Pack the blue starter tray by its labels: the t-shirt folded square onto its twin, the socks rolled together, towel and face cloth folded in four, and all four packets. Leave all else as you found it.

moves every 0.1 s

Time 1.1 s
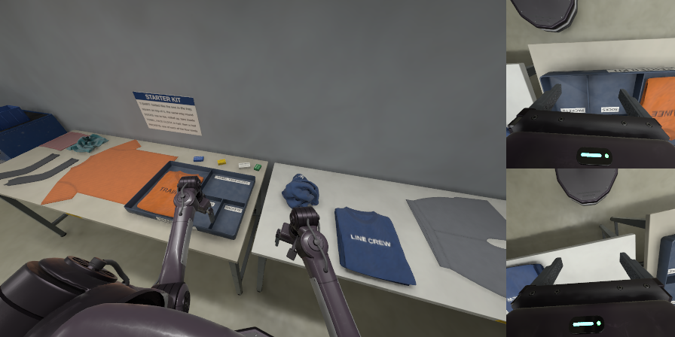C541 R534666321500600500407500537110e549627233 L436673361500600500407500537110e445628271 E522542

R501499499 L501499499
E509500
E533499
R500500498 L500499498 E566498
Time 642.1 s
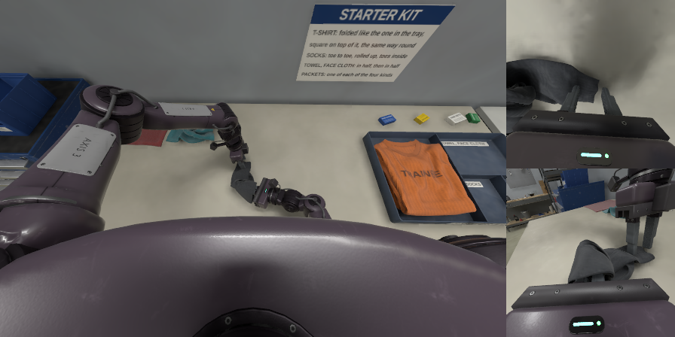C563 R483668315411528536539506592004e564621223 L484677348520598491500510600042e427564312 E500563

hold
L500500499502500500500
L500501499504500500500
L499502498504499500500
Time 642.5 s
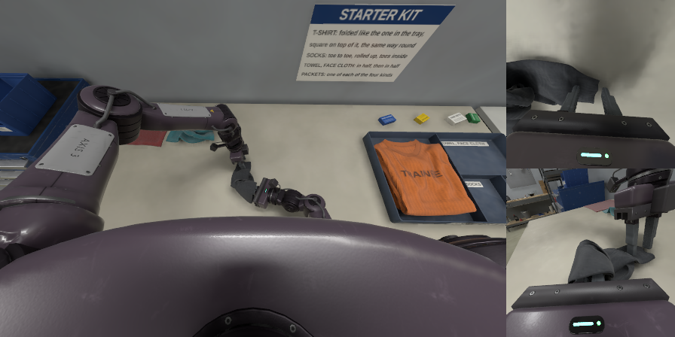C563 R483668315411528536539506592004e564621223 L484677348520598494499506600042e426564312 E500563

L499502499504499500500
L500501499503500500500
hold
hold
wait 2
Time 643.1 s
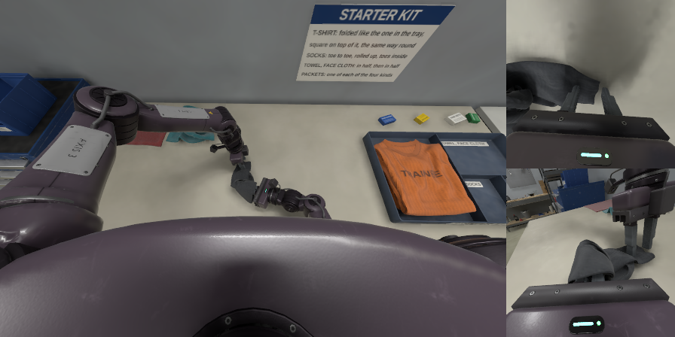C563 R483668316411528536539506592004e564621224 L484678348520598497499503600042e424564311 E500563

hold
L500501499
L500502499
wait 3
L500501498500500500491
hold
L500501497501500500485
L500501496
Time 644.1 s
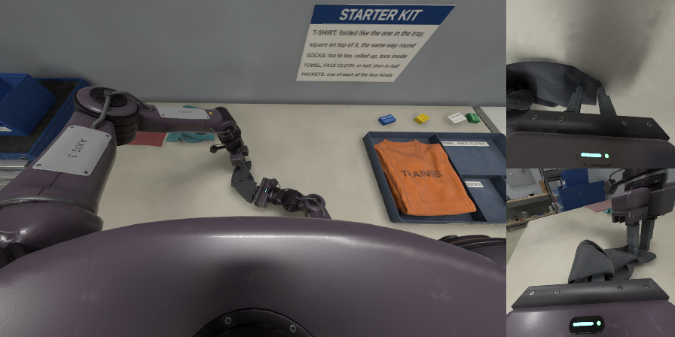C563 R483668316411528536539506592004e564621224 L485678347520598497499503600027e424564311 E500563

L499500496500500500490
L499501497
L500501497500500500494
L500501497
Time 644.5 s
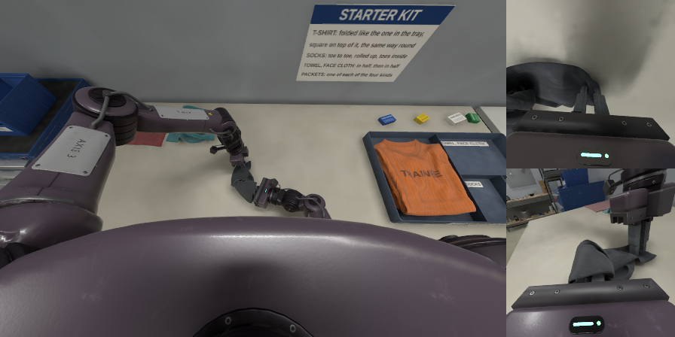C563 R483668316411528536539506592004e564621224 L484678346520598497499503600012e424564311 E500563

L499501497501500500494
L499501496500500500494
L499502496
L500501497
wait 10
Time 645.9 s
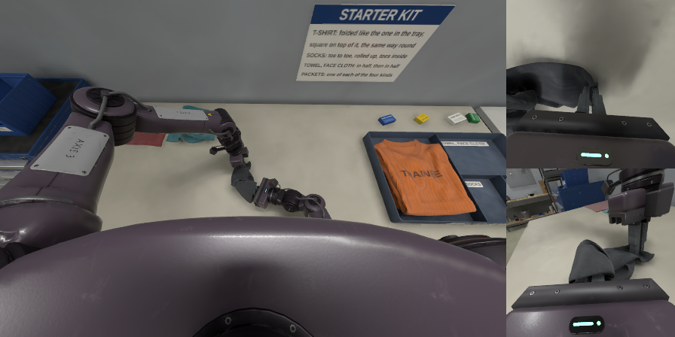C563 R483668316411528536539506592004e564621224 L484678345520598497499503600005e423564311 E500563

L499495497501500500500
L499488497503500500500
L500480498504500500500
L500475498505499500500
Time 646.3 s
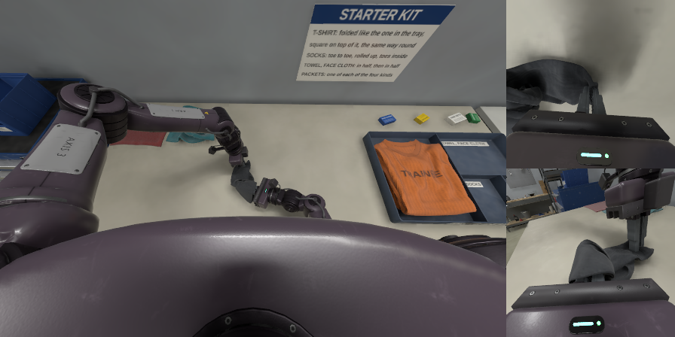C563 R483668315411528536539506592004e564621223 L484675345520598500499500600005e420561311 E500563

L500474496506499500500
L500475495507499499500
L500476490508499499500
L500477485508500498500e482486494
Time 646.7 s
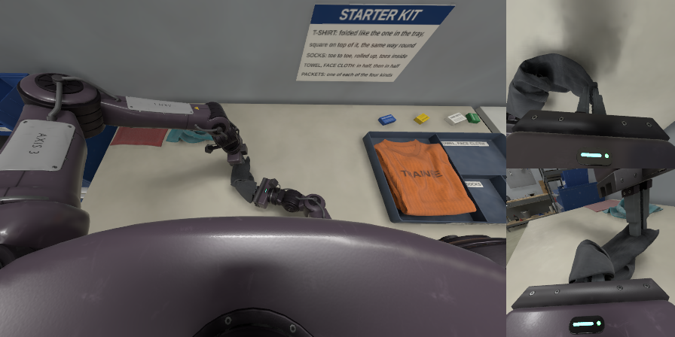C563 R483668315411528536539506592004e564621223 L484663342521597511497489599005e412555309 E500563

L500478482509500498500
L500481480509499498500
L500485479510499497500
L501487479511499497500
